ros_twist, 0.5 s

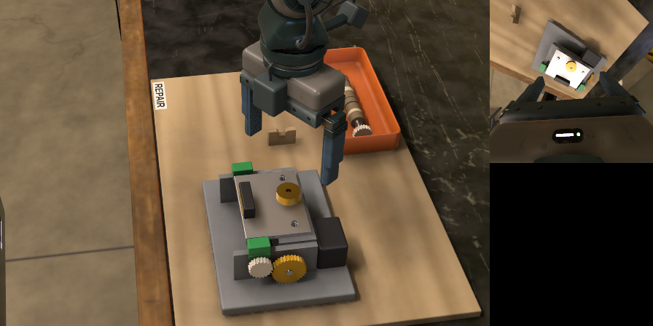R 530 28 171, 1 0 -100, 52 -86 1, 110. Base. Camera 326 -644 784, 16 72 -67, 97 -22 0

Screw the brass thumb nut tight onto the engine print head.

twist: {linear: {x: -0.002, y: 0.000, z: 0.102}, angular: {x: 0.00, y: 0.00, z: 0.00}}
gripper: {position: 0.110}
cmd_vel: {linear: {x: 0.000, y: 0.000}, angular: {z: 0.000}}
